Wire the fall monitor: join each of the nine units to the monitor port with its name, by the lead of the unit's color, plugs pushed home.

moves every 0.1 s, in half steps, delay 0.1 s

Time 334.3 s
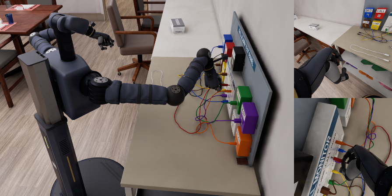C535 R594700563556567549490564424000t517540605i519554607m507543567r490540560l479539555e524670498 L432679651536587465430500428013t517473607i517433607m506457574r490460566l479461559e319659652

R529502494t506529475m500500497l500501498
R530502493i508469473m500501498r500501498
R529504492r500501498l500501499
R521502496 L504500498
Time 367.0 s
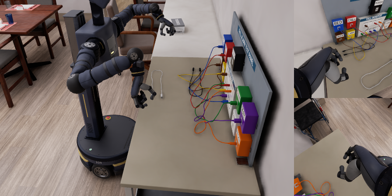C535 R497677495567572483429556457014t517527606i517568608m507543574r490540566l479539559e412661517 L529679694492587451401500516013t517473607i517433607m506457574r490460566l479461559e465658788

R537528540510496503500
R552540561515496504500e544504501
R562550584519494504500e555500503
R569556604520494507500e567498507 Le500500500
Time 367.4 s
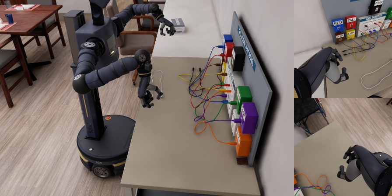C535 R506684506566574491429559461014t517527606i517568608m507543574r490540566l479539559e418662517 L529679694492587451401500516013t517473607i517433607m506457574r490460566l479461559e465658788

R568562623522494511500e580500513
R563566639524496515500e588498519
R554568652523498520500e595492526
R540564660519500524500e600486537 Le501500498
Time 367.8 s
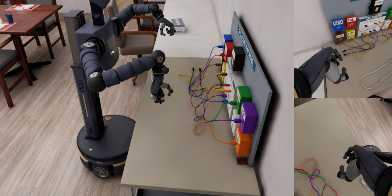C535 R520698535559581506424557468014t517527606i517568608m507543574r490540566l479539559e435662520 L529679694492587451401500516013t517473607i517433607m506457574r490460566l479461559e465658788

R522562661514502528500e603480547 Le501500498
R504560655506504532500e601476555 Le501500498
R487556645498508533500e597468565
R473552630490512533500e592464574
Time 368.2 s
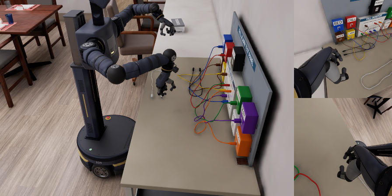C535 R522712569540591510413541474014t517527606i517568608m507543574r490540566l479539559e457658530 L529679694492587451401500516013t517473607i517433607m506457574r490460566l479461559e465658787

R460544610483514532500e581466575
R453538590477516530500e571466578
R451532569471518526500e562462581
R453524550467520520500e552462581
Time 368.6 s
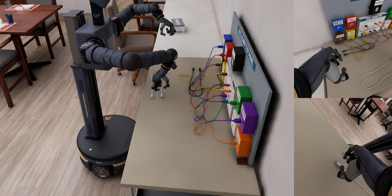C535 R513722591518598492403516480014t517527606i517568608m507543574r490540566l479539559e475650547 L529679694492587451401500516013t517473607i517433607m506457574r490460566l479461559e465658787

R456516535465522516500e543464579
R462512524466520512500e535468576
R466508515467518508500e527474568
R474504508471516506500e520480557
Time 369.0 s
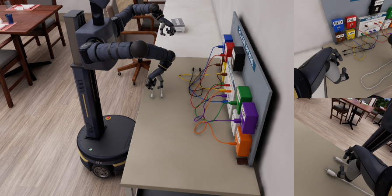C535 R503725597504593465400502493014t517527606i517568608m507543574r490540566l479539559e485642564 L529679694492587451401500516013t517473607i517433607m506457574r490460566l479461559e465658787

R479500504475514504500e514484545
R486500502482510501500e509488534
R490500500490506500500e504492521
R496500499496502499500
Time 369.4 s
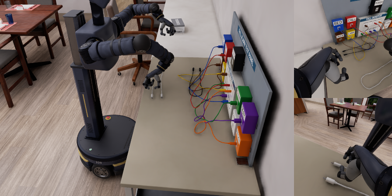C535 R499725597499586449400500502014t517527606i517568608m507543574r490540566l479539559e488639575 L529679694492587451401500516013t517473607i517433607m506457574r490460566l479461559e465658787

hold
R500500500500500500500
hold
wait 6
R501516486503502500500e498518479
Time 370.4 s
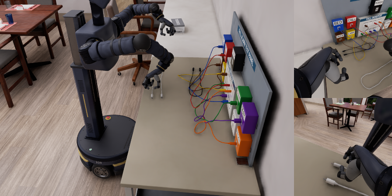C535 R499725597499585448400500503014t517527606i517568608m507543574r490540566l479539559e488638576 L529679694492587451401500516013t517473607i517433607m506457574r490460566l479461559e465659787

R501532476504504501500e497542460
R501538478504502501500e497550460
R500534487503500500500e499546472
R501526496e499536482
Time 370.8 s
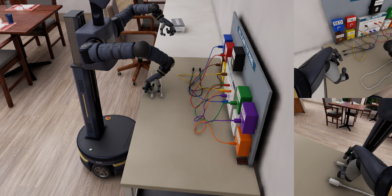C535 R499732593497587451400500505014t517527606i517568608m507543574r490540566l479539559e488645570 L529679694492587451401500516013t517473607i517433607m506457574r490460566l479461559e465659787

R500518500e500528490
R500510500500500500500e499520492
Re497514490
R500502500
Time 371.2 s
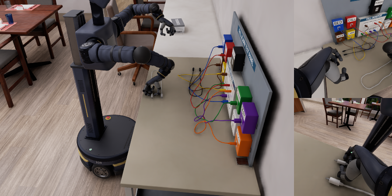C535 R499735593497587451400500505014t517527606i517568608m507543574r490540566l479539559e488652567 L529679694492587451401500516013t517473607i517433607m506457574r490460566l479461559e465658788

hold
hold
Rt500504500i500496500
Rt500505500i500495500
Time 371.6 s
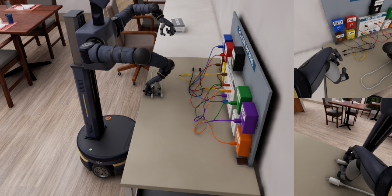C535 R499735593498587451400500505014t517527606i517568608m507543574r490540566l479539559e487653566 L529679694492587451401500516013t517473607i517433607m506457574r490460566l479461559e465658787

Ri500495500
Ri501495500
Rt500501500i501495500
Rt500501500i501495500
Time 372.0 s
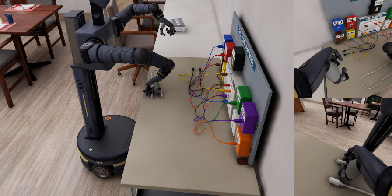C535 R499735593498587451400500505005t517532606i518561608m507543574r490540566l479539559e487653566 L529679694492587451401500516013t517473607i517433607m506457574r490460566l479461559e465658787

Rt500503500i500495500
Rt500503500i500495500
Rt500500499i500499500
Rt501504498i501496497m500500499r500501499l500500499
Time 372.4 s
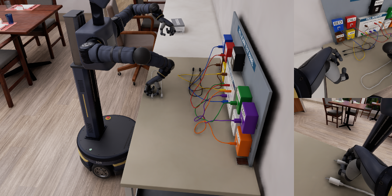C535 R499735593498587451400500505002t517533607i518557609m507543574r490540566l479539559e487653566 L529679694492587451401500516013t517473607i517433607m506457574r490460566l479461559e465658787

Rt501509495i502491494m500500497r500500497l500500497
Rt501512494i502489493l501500497
Rt501511494m500500497r500500497
R498494499t501508496i502491495m500500497r500500497l501501498
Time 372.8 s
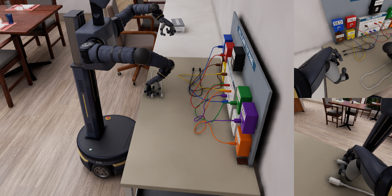C535 R499735593498587451400500505001t518534606i518556608m507544571r490540563l479539557e487653566 L529679694492587451401500516013t517473607i517433607m506457574r490460566l479461559e465658787

R498486499t500505498i501494497m500500497r500500497l501500498
R500478500m500500497r500500497l500500498
R500468500m500500497r500500497l500500498
R500454500m500500497l500500498
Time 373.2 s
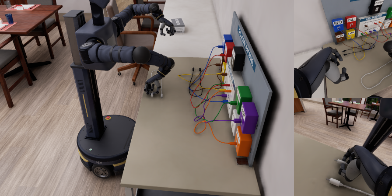C535 R499732593498587451400500505001t517534606i518556608m507544567r491540560l479539554e487651566 L529679694492587451401500516013t517473607i517433607m506457574r490460566l479461559e465658787

R500442500
R500432500i501493497m500500497r499501498l500501498
R500434500
R500458500
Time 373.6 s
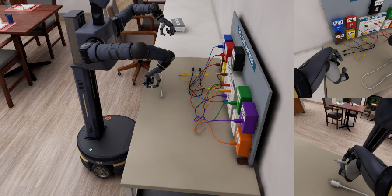C535 R499719593498587451400500505001t517534606i518556608m507544564r490540557l479540552e485644564 L529679694492587451401500516013t517473607i517433607m506457574r490460566l479461559e465658787

Rm500501499r500502499l500501499
hold
hold
hold
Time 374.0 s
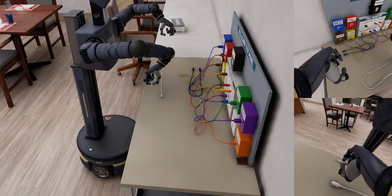C535 R499715593498587451400500505001t517534606i518556609m507545563r490542556l478541551e484641563 L529679694492587451401500516013t517473607i517433607m506457574r490460566l479461559e465658787

B500500501
B500500509
B500500525
L500500503 B500500543
R499498504 L498500506 B500500556
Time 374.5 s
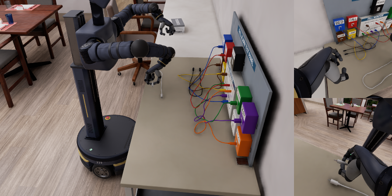C535 R501716595499587451400500502001t517534606i518556609m507545562r490542556l478541551e487641566 L528679698493587451401500513013t517473607i517433607m506457574r490460566l479461559e461658789

R501498506 B500500564
B500500567
B500500564
B500500555
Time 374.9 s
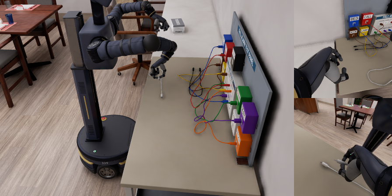C535 R511715614508587451401500483001t517534606i518556609m507545562r490542556l478541551e502641582 L518679720503587450400500494013t517473607i517433607m506457574r490460566l479461559e436659797

B500500542
R500500497 B500500526
hold
R499500494 L504500495
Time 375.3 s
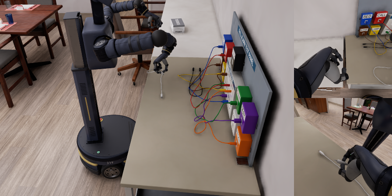C535 R516715629515587453405500470001t517534606i518556609m507545562r490542556l478541551e512641595 L509679734510586451402500481013t517473607i517433607m506457574r490460566l479461559e417659799

hold
hold
hold
R523490482501488498500
